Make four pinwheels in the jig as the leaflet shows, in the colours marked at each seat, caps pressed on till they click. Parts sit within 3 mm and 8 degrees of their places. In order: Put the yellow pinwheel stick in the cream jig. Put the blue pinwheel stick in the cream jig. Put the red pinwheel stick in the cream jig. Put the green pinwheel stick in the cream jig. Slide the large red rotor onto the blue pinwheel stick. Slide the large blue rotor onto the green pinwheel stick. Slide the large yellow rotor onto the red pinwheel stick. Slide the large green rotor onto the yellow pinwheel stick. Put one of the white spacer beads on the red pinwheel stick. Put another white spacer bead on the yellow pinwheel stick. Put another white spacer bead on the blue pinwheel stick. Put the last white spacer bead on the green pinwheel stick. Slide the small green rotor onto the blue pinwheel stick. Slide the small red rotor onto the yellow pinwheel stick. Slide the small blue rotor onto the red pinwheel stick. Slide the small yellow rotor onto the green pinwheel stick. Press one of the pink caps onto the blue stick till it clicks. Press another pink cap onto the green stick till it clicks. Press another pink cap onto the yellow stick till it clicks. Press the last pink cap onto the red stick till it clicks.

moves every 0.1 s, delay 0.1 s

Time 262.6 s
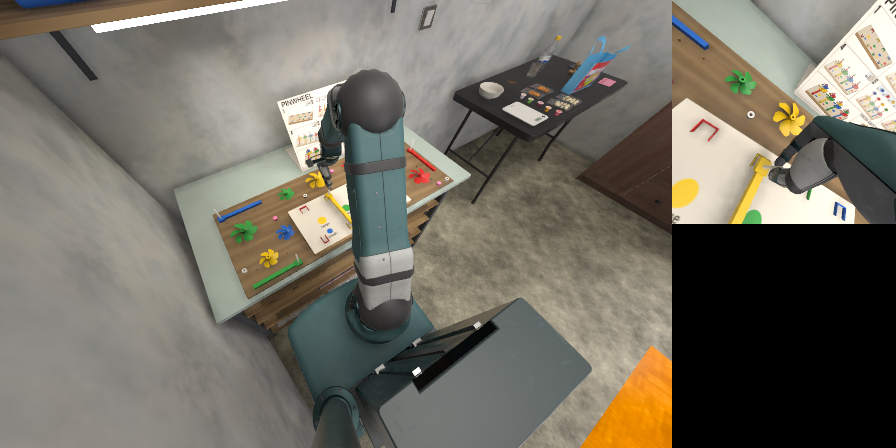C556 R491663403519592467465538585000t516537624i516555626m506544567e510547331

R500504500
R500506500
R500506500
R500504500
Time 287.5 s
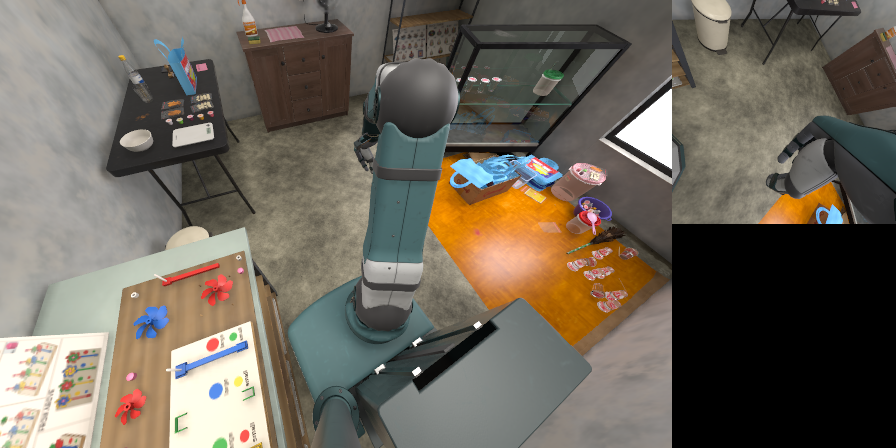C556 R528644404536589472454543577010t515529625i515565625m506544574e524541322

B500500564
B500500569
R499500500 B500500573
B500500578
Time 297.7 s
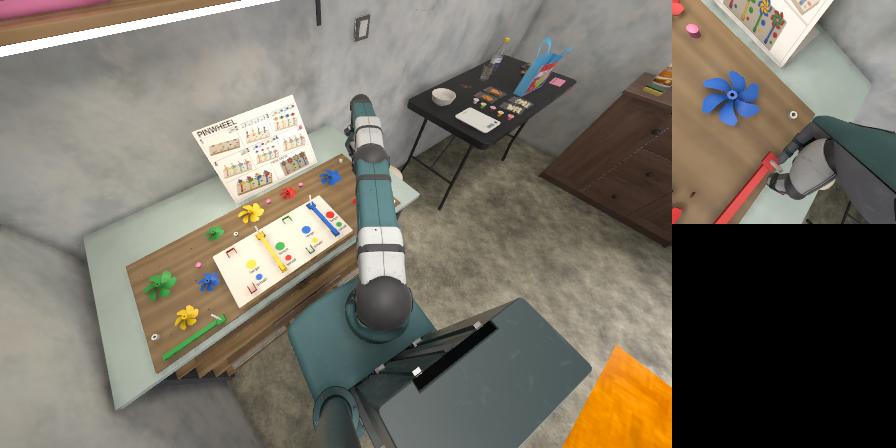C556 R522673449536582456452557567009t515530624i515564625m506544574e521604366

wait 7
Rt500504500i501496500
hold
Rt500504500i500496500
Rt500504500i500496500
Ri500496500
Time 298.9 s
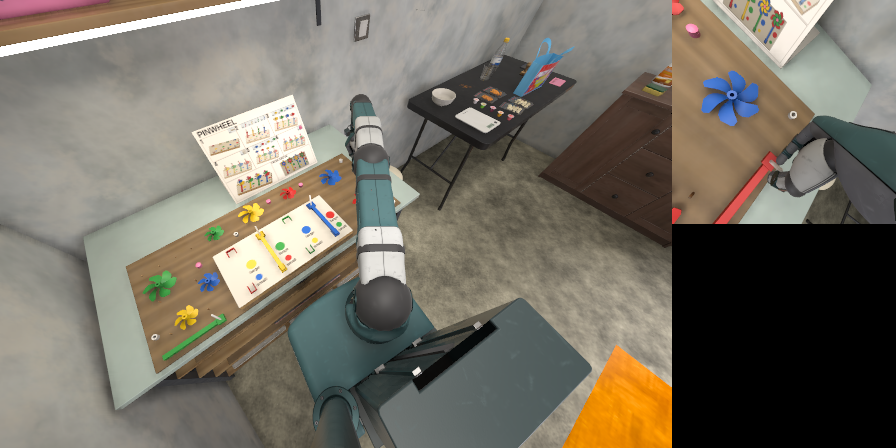C556 R522673449536582456452557567004t516533624i516560625m506544574e521604366

Rt499504500i500496500
Rt500501499i500498499
Rm500500498
hold
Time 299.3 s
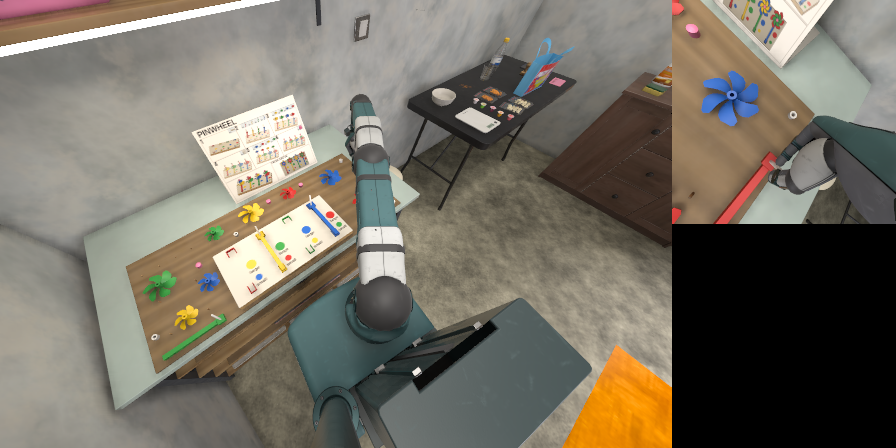C556 R522673449536582456452557567002t515534625i516558626m506544574e521604366

R500499500t500503500i500498500m500500497
R500496500501500500500
R500492500502500500500
R500489499503500500500i500497499
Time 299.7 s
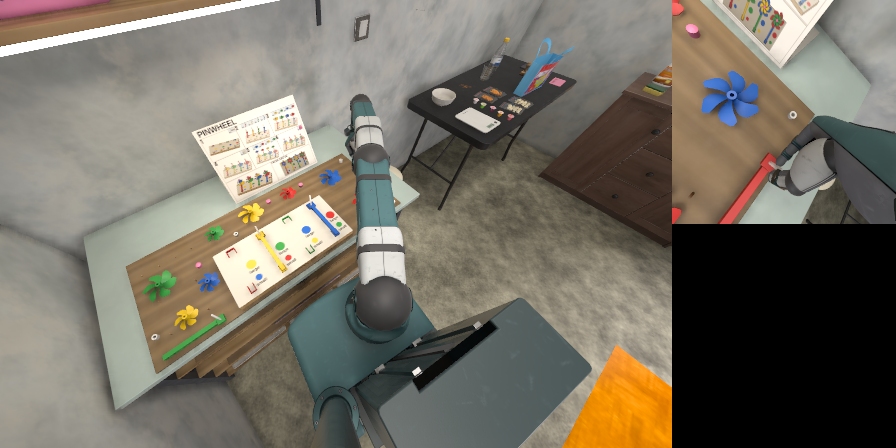C556 R522673449536582457452556567001t515535624i516558626m507544571e521603366

R500488499504500500500t500503499
R500488499504500500500i500496499
R500491500503500500500i500497499
R500494500
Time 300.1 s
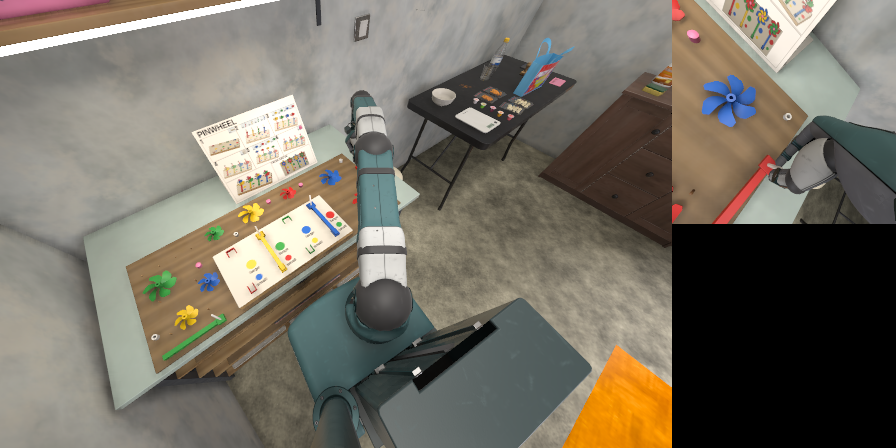C556 R522668449536585461452553570000t515536624i516557625m507544571e521593364

hold
hold
hold
R497499497t501504499i501496499m500500499
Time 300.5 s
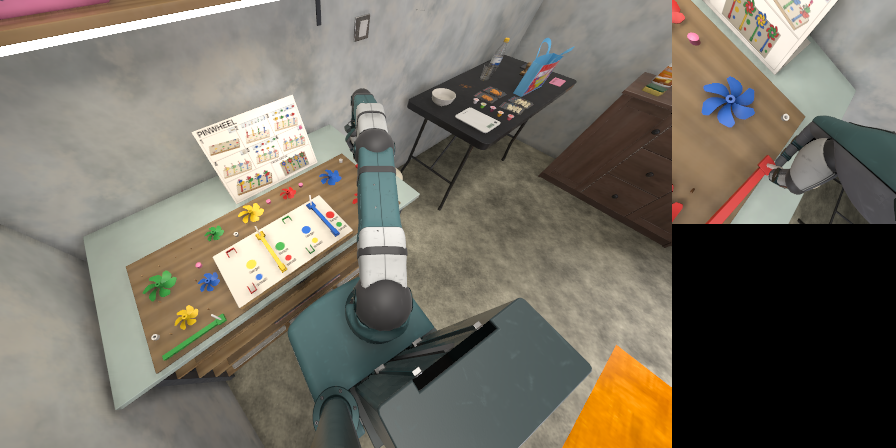C556 R522667449536585462452552570000t515536624i516557625m507544571e521591363

R493497493501501500500t501505499m500500497
R487495488
R481493482501501501500m500500497
R474490476i500495499
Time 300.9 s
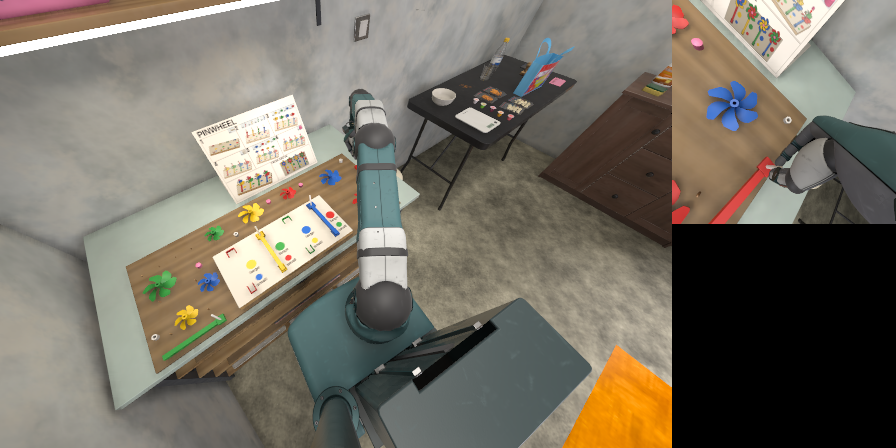C556 R519666446536585462452551571000t516537624i516557625m507544569e519585361

R469487470501502501500
R465486467
R464487466501501501500
R464487467501501501500
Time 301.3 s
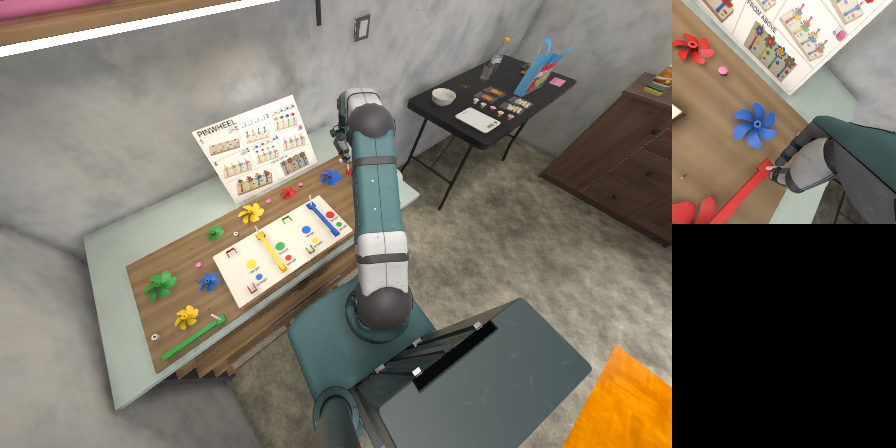C556 R507661435534587463453550573000t516537624i516556626m507544567e514569353

R464486466501501501500
R463486466501500501500
R463487466501500502500
R463487466
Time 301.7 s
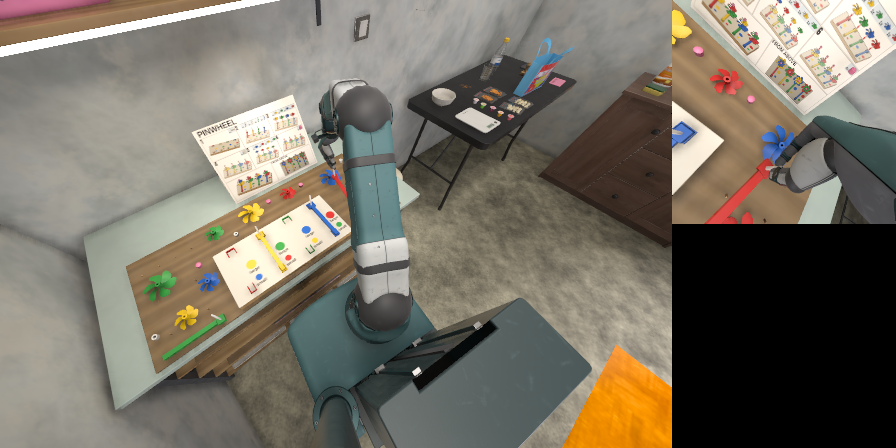C556 R492656420532588465452547574000t516537624i516556626m507544567e509557342

R463486466500500502500
R463487466500499502500
R463489466500498502500
R463492465500498502500
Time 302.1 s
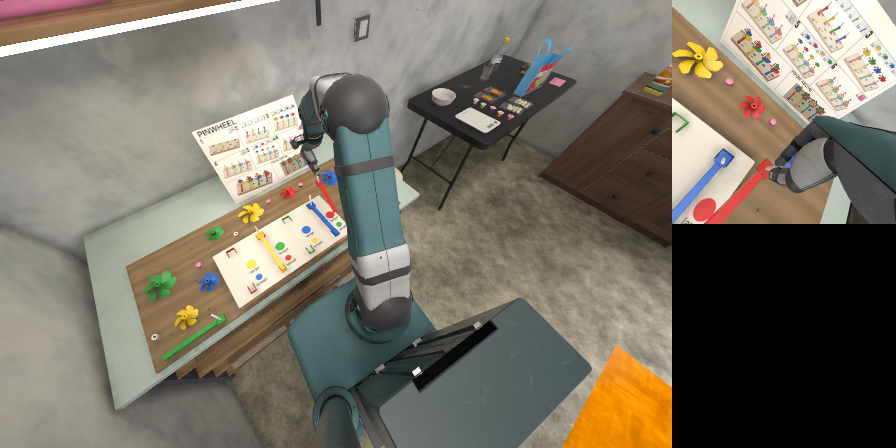C556 R477650406530589466450545574000t516537624i516556626m507544567e504549331

R462494465500498502500
R462496465500498502500
R462497465500498502500
R461499464500498502500
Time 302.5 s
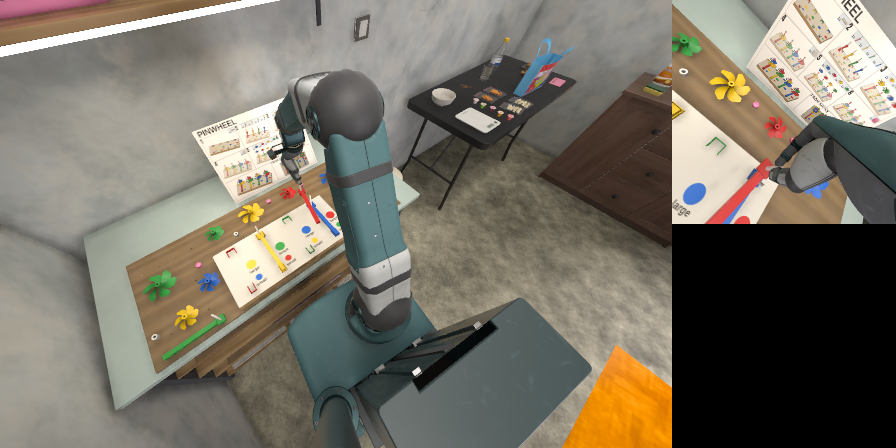C556 R462648392528590468447543573000t516537624i516556626m507544567e501544322

R461499464500497502500
R461499464500497502500
R461499464500497503500
R461499464500497503500
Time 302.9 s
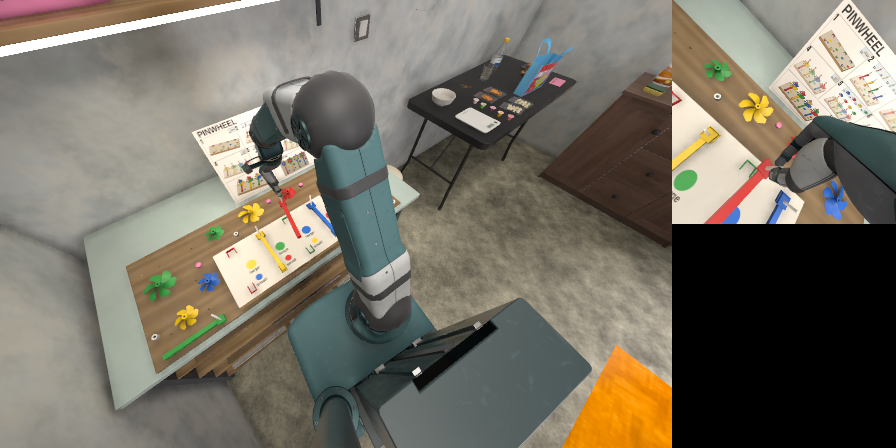C556 R447647377527591469442541571000t516537624i516556626m507544567e497542315

R461500464500497503500
R462502464499497502500
R463506464499497502500
R464511466499497503500
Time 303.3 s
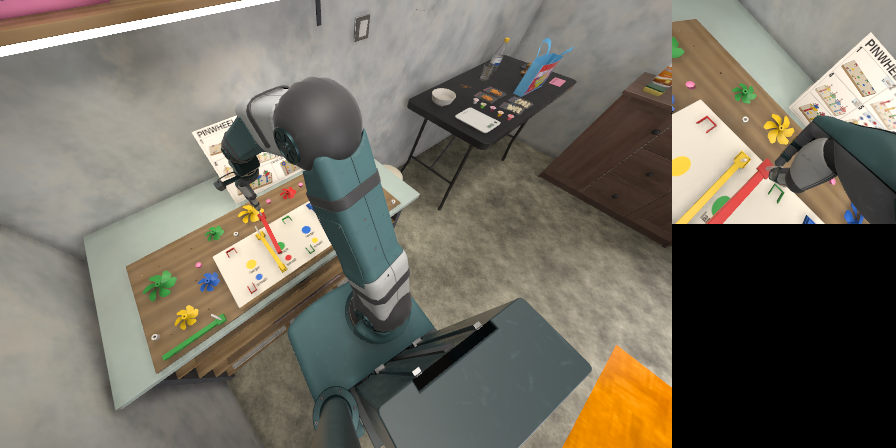C556 R431648363525592470438539568000t516537624i516556626m507544567e493541309

R465516467500497503500
R467521468499497502500
R469523470499498502500
R474521475499498502500
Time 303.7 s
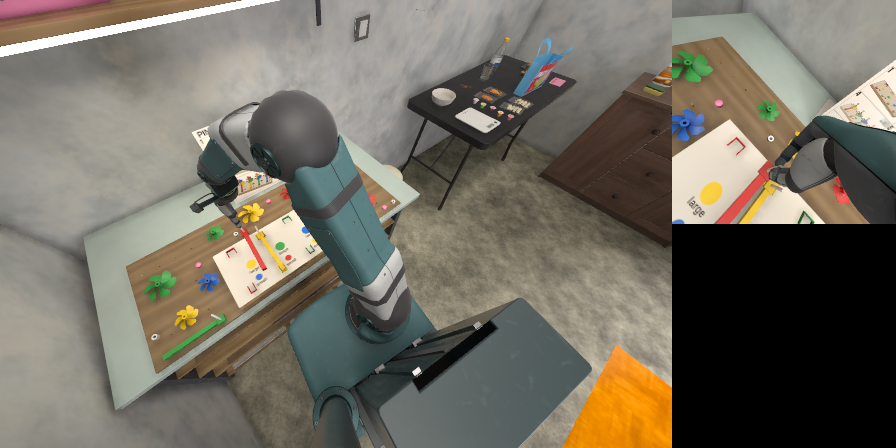C556 R417654349523593470433538565000t516537624i516556626m507544567e485543307

R480517480
R486511486500499502500
R491507491
R495503495t499505499i501495498m500500499
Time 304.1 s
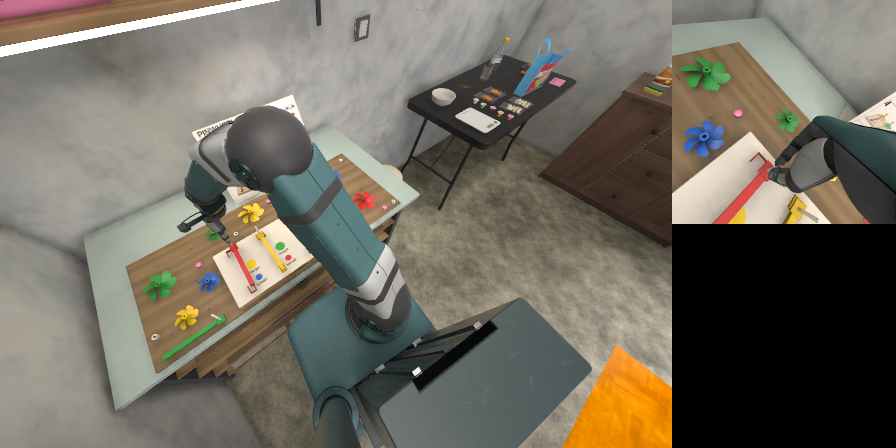C556 R408661341522593470431537563000t516537624i516556626m507544567e479547307

hold
hold
hold
hold
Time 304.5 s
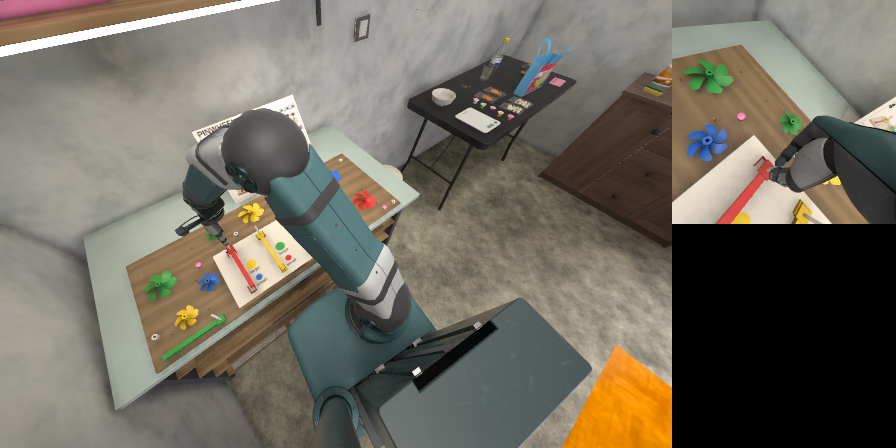C556 R407662340522593470431536563000t515537624i516556625m507544566e478547306

hold
hold
R500500499499501500500
R500500498499502499500
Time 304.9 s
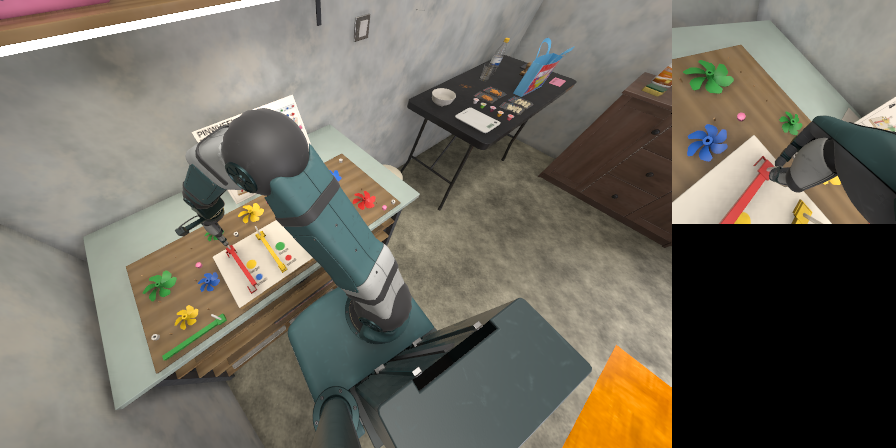C556 R407662340521593470431536563000t515537624i516556625m507544566e478547306

R500501498498502499500
R499502498498502499500
R499504499
R499506500500501500500
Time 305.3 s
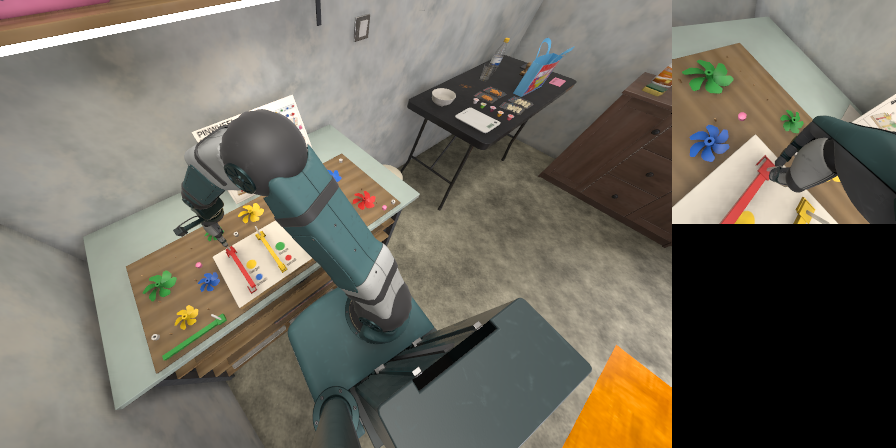C556 R407662339522592468433538564000t515537624i516556625m507544566e477548306

R500507500
R500506500t501505499
R500504500
R500503500
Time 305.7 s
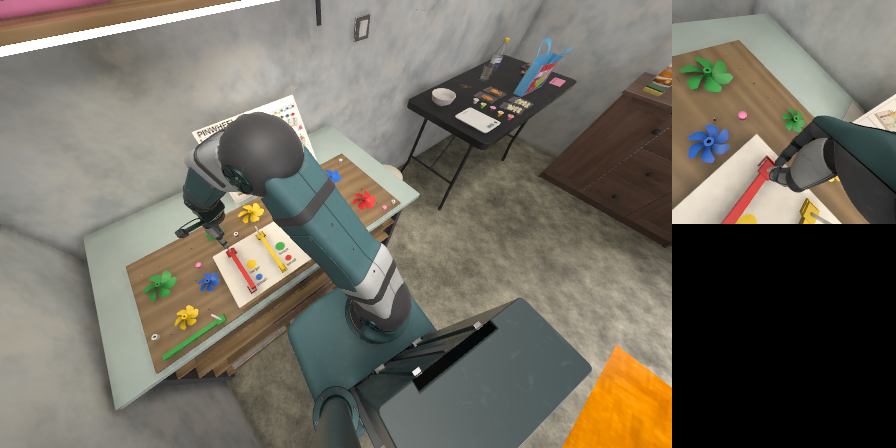C556 R406665339522592467434538564000t515537624i516556625m507544566e476549307

R499502502
R498501503
hold
hold
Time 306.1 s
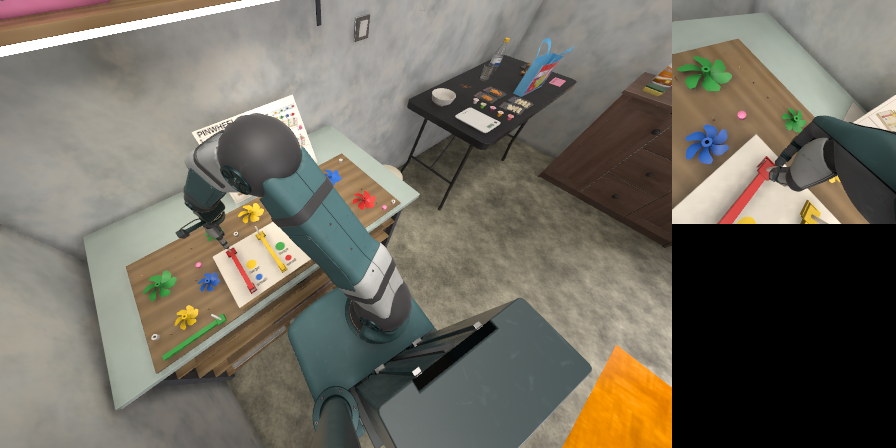C556 R406666340522592467434538564000t516538625i516556625m507544566e475550308

hold
hold
hold
Rt500502499i500498499
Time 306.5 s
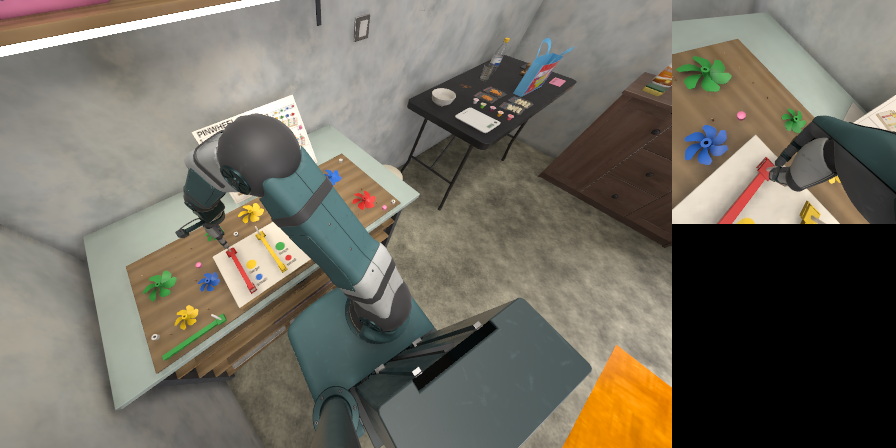C556 R406666340522592467434538564000t516538625i516556625m507544566e475550308

Rt500499500i500499500
Rt500498500i500502500
Rt500496500i500504500
Rt500492500i499508500m500500502
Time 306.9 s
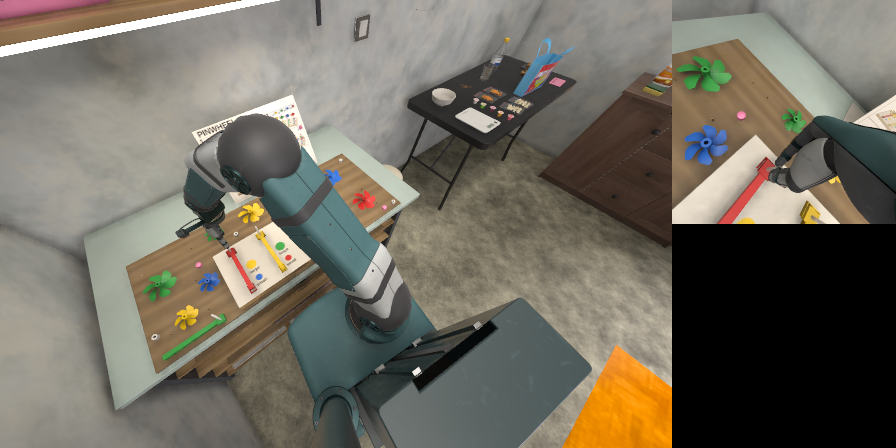C556 R406666340522592467434538564000t515536625i516557625m507544566e475550308

hold
hold
Rt500499500m500500502
Rm500500502
hold
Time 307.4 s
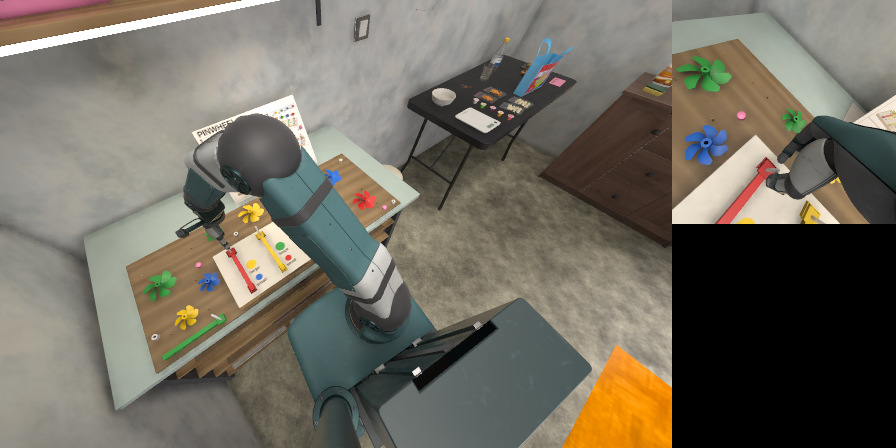C556 R406666340522592467434538564010t515529625i515564625m507544569e475550308

Rm500500502
Rm499500502
hold
Rm500500502
Rm500500502
Rm500500502
Rm500500502
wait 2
R500494499500501500500
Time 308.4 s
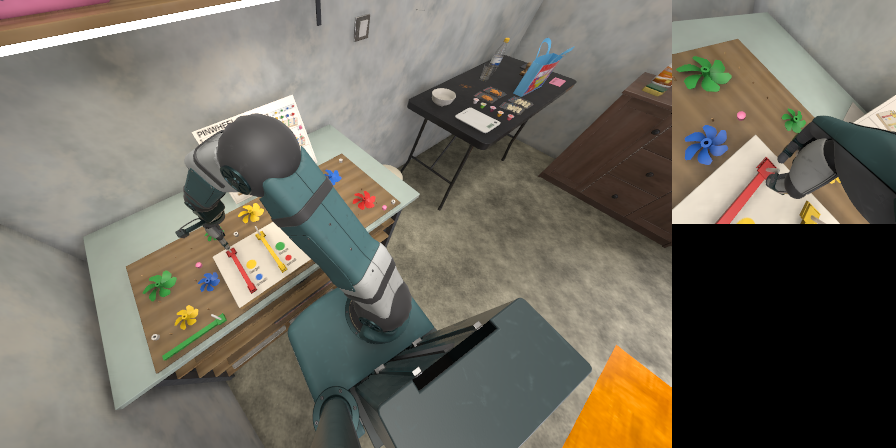C556 R406666340522592467434538564010t515529625i515565625m506544574e475550308

R501487497499503500500
R502482491497509499500
R503482483494517499500
R503489475492525498500
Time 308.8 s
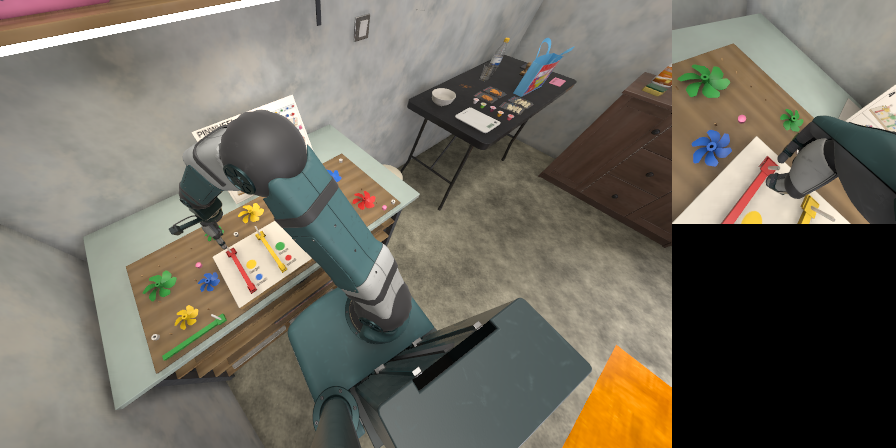C556 R406661337519591463440541569010t515529625i515565625m506544574e477548306

R504497469490530497500
R505503465490533496500
R505504463491533496500
R505505461492534495500
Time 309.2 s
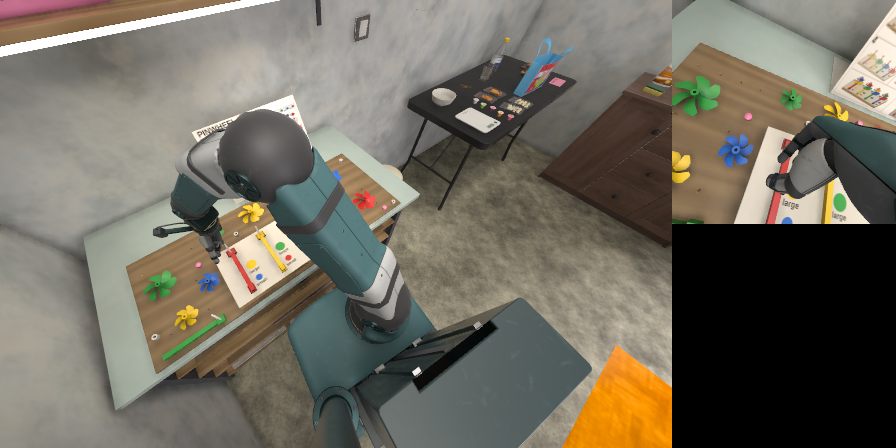C556 R408659323502584446475553581010t515529625i515565625m506544574e480545301

R505505460493534494500
R505505460494534493500
R506504459496534492500
R506504457497534492500
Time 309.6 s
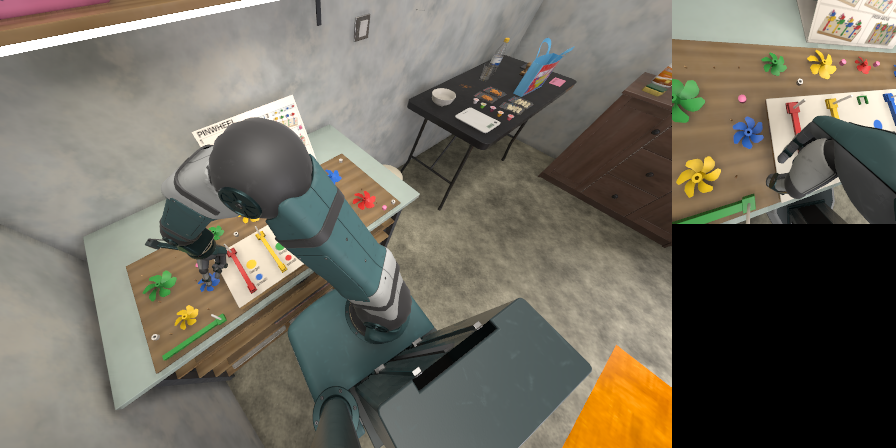C556 R409661306481580443520560577010t515529625i515565625m506544574e480543295

R505504456499533492500
R504506459501530492500
R504507465502526492500
R502508477502518494500
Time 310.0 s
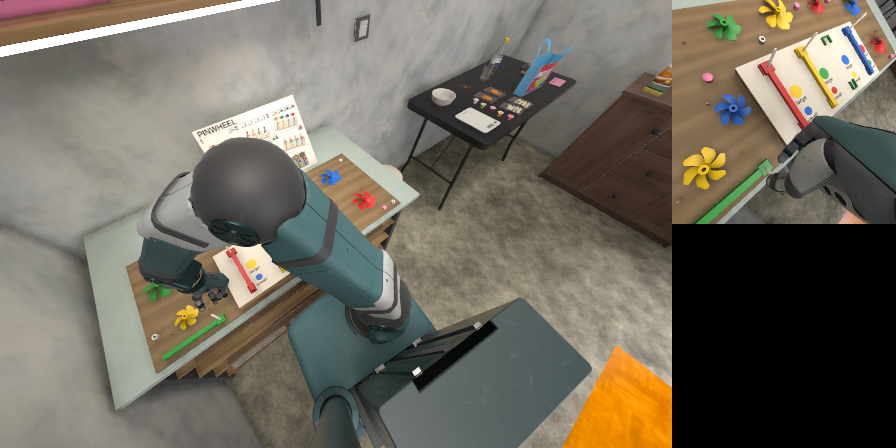C556 R410663289466583455558556559010t515529625i515565625m506544574e479543287

R501507489501509497500
R500504498500503499500
R500501500500501500500
hold
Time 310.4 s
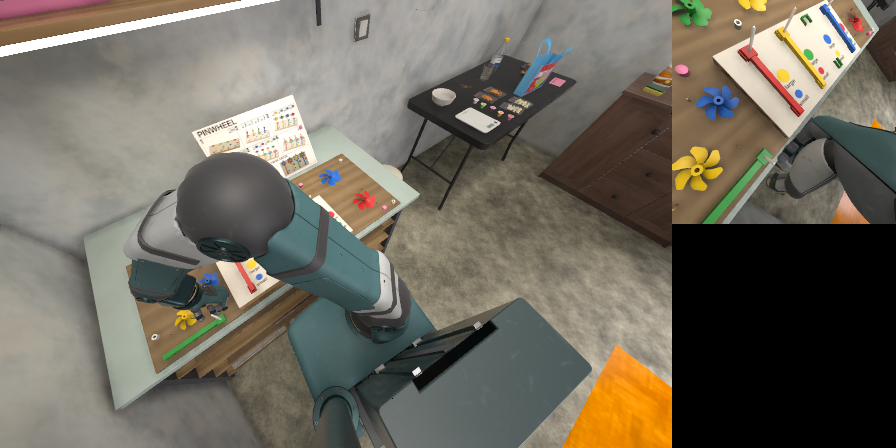C556 R411666284464585460568553551010t515529625i515565625m506544574e476544284

hold
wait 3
R501502501500499500500
R501506502
R500512503500499500500
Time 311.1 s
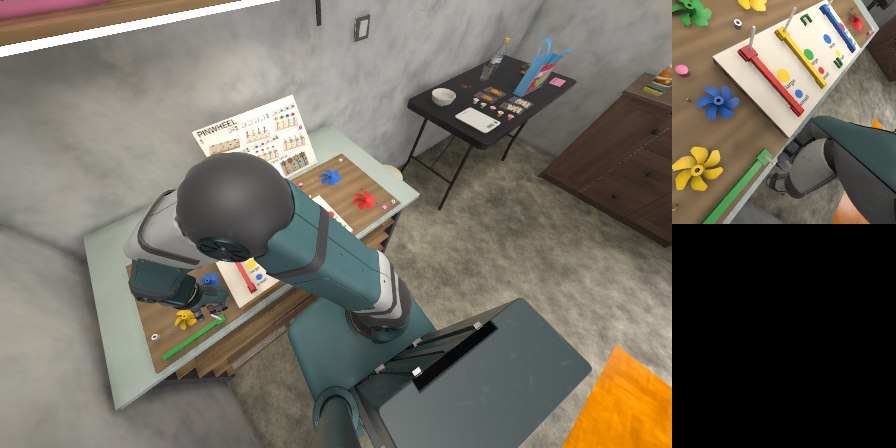C556 R411666285464585460568553552010t515529625i515565625m506544574e476544284

R500517502
R500515501
R500511500
R500505500
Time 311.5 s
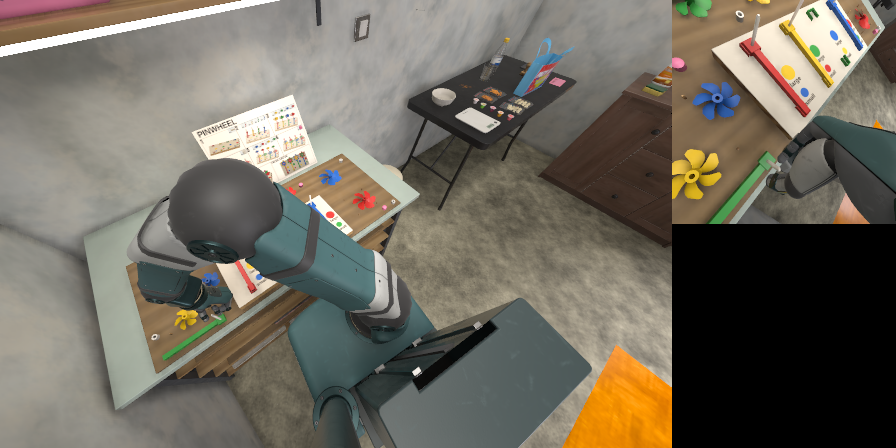C556 R411672285465585460567553552010t515529625i515565625m506544574e472547285

hold
hold
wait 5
Rt500506500i501495500
hold
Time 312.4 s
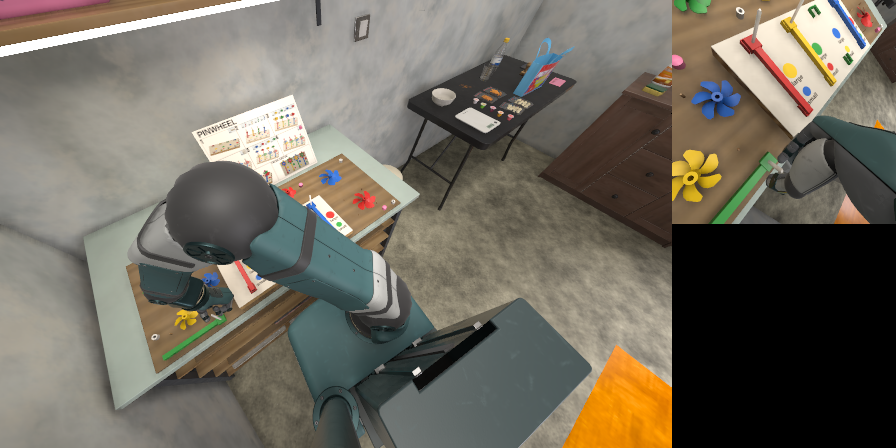C556 R411673285465585460567553552010t515529625i515565625m506544574e471547285

Rt500506500i501495500
Rt500506500i500495500
Rt500506500i500495500
Rt500502499i500499499
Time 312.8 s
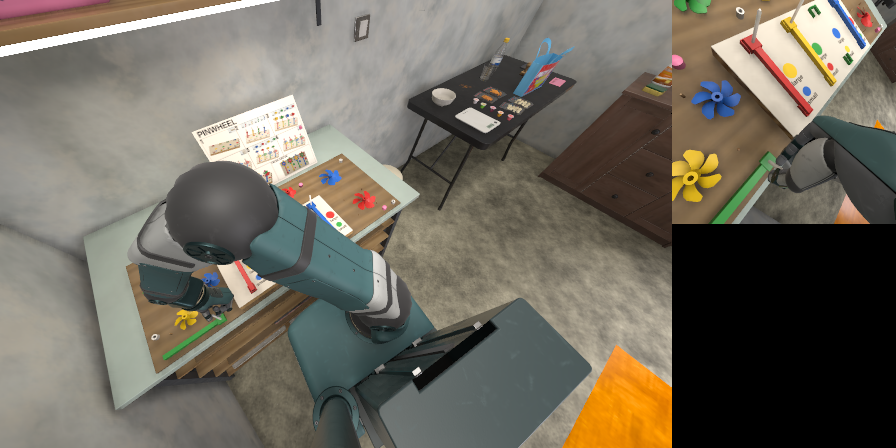C556 R411673285465585460567553552001t515535625i516559626m506544574e471547285

Rt500503498i500497498m500500499
R500499500m500500498
R500497500t500504499i500496499m500500497
R500493500
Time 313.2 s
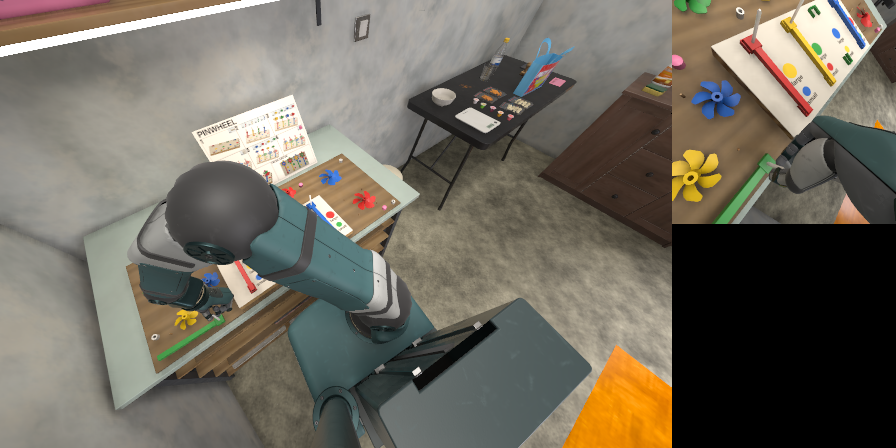C556 R411673285465585460567553552000t515537624i516558625m506544573e471547285

R501489500
R501488500
R500489501
R500492501
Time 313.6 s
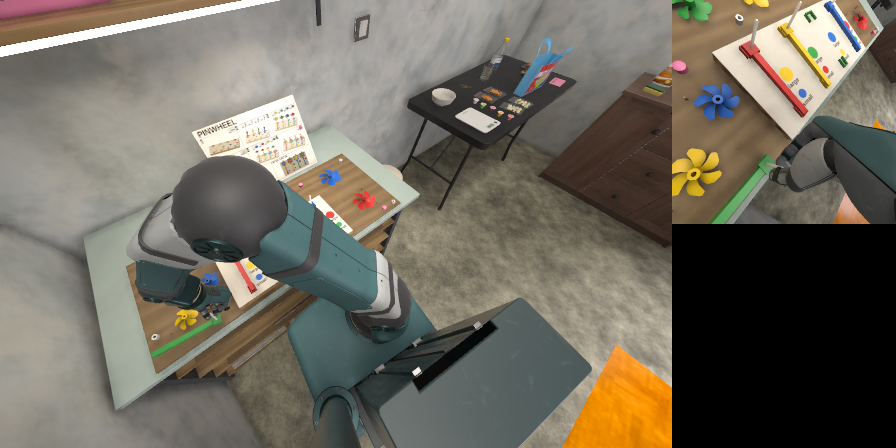C556 R411669285465584460567553552000t515537624i516558625m506544571e474546285

R500494500
R500497500
hold
hold
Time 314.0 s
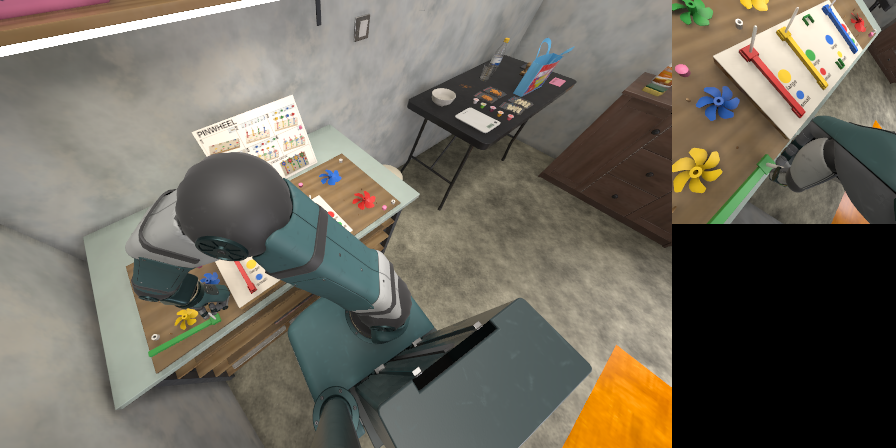C556 R411667285465585460567553552000t515537624i516558625m506544571e475545285

hold
R501499503500498500500t500505499i501495499m500500498
R503498508499496501500m500500497
R507497515499493501500m500500497
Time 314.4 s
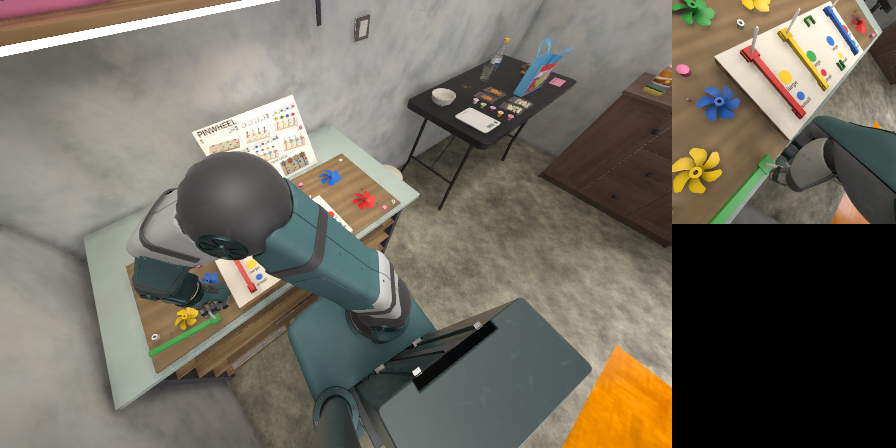C556 R411667286465584459566553553000t515538624i516557625m506544570e475545285

R510496521498490501500t500505498i501495498m500500497
R512494529498487502500i501494498
R514493534498485504500
R517493537499483505500
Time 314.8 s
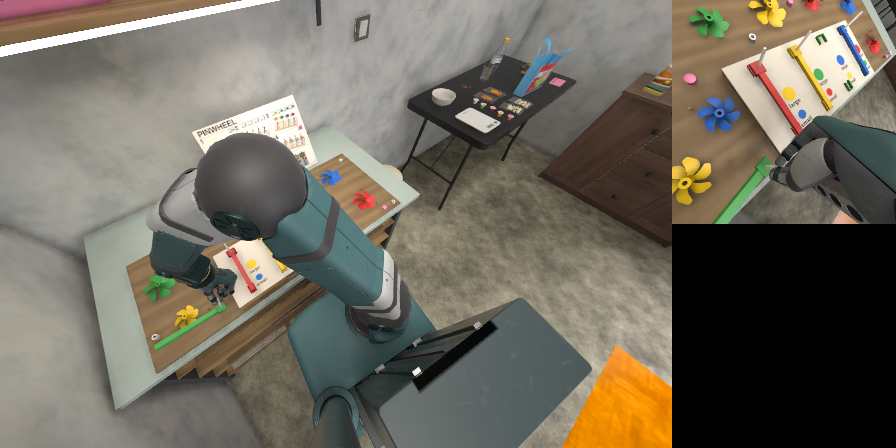C556 R415665296470582452556556561000t515538624i516557625m507544567e479543289

R517493538500483506500
R517494537501483507500
R516495536502483507500
R516495535503483507500
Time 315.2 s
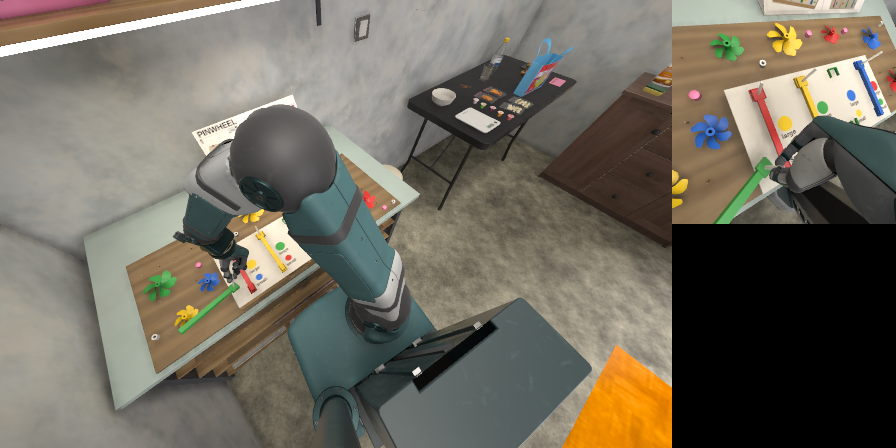C556 R423662311476580445534560573000t515538624i516556625m507544567e486540295

R516495535505483507500
R515496535505482506500
R516497536506482505500
R515498536506483503500
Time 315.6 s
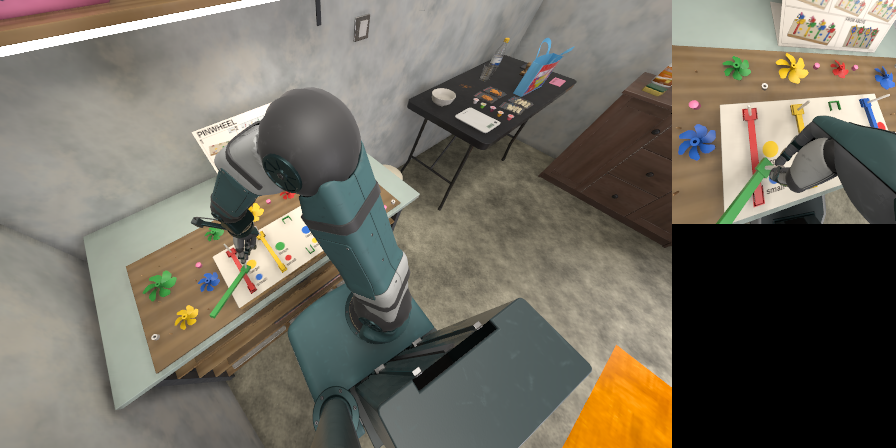C556 R429660326483582445508557582000t515538624i516556625m507544567e492538298

R515498535506483502500
R515498534506482501500
R515499534507482501500
R515500533508483501500
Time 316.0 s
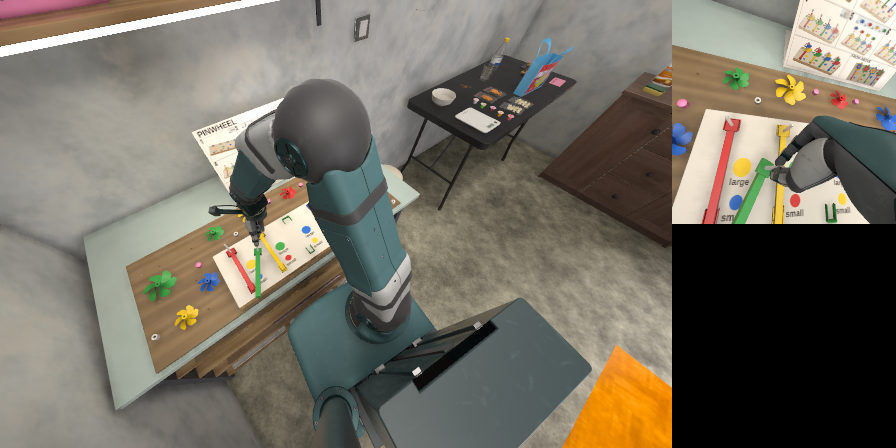C556 R436659340494586449485550586000t515538624i516556625m507544567e495538303

R515501531508483501500
R514501530507483499500
R513501531507483498500
R513501531506483497500
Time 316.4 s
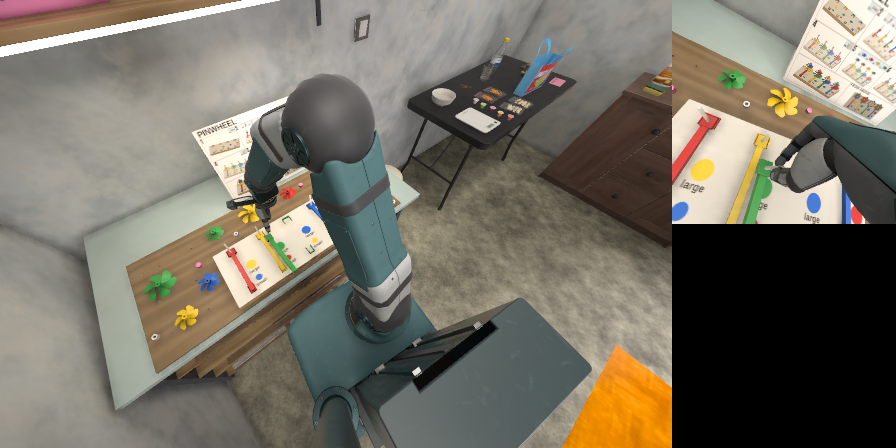C556 R441660354506591459464541584000t514538624i517556625m507544567e496539307

R514502530505482496500
R514503529504482495500t502505499i500496499m500500499
R513503528504483495500
R511502524503486496500
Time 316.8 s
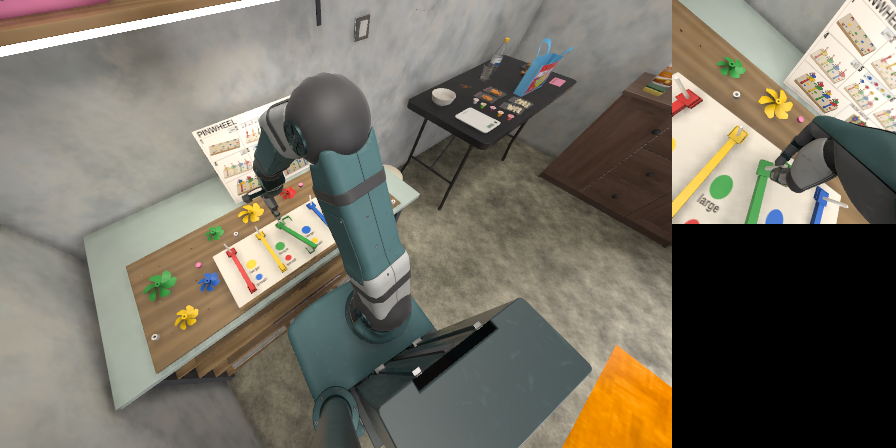C556 R447661366521592468446538575000t514538624i516556625m507544567e496541312

R508501519503489497500
R506501513502492498500
R504501508502495499500
hold
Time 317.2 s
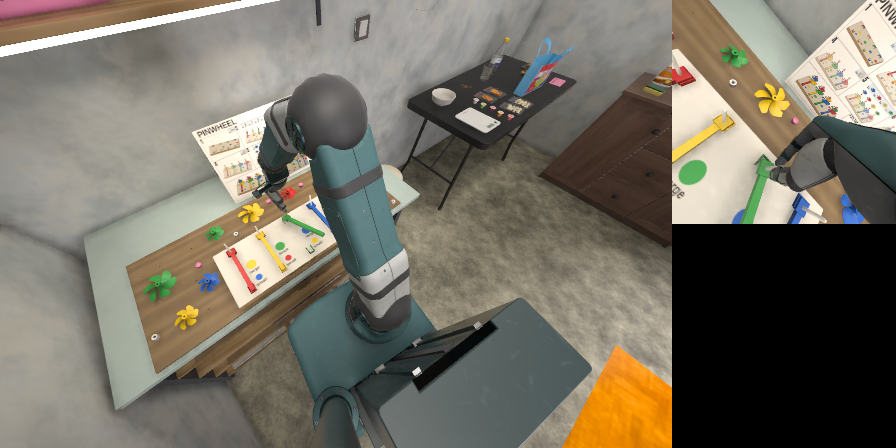C556 R451662373529593475437538568000t515538624i516556625m507544566e496543316

hold
hold
hold
hold
